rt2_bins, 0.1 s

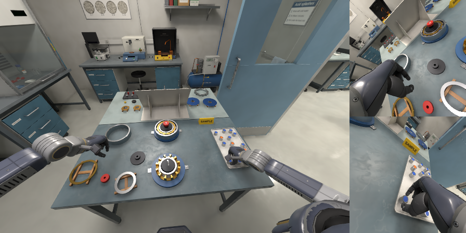R 442 -361 37, 0 -1 -100, 99 -13 0, 12, tips 15 28 124, 15 66 126, 7 44 74, -10 40 66, -22 39 60. L 460 311 173, 0 0 -100, -99 17 0, 6, tips 15 -32 125, 16 -62 125, 6 -44 74, -10 -40 66, -22 -39 60. Base. Camera 117 -6 681, 75 -6 -65, -8 -100 0

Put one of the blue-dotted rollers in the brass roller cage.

0 128 128 128 128 128 128 239 128 128 128 128 127 128 128 128 128 128 128 128 128 128 128 128 128 128 128 128 128 241 128 128 128 128 128 128 128 128 128 128 128 128 128 128 128 128 128 128
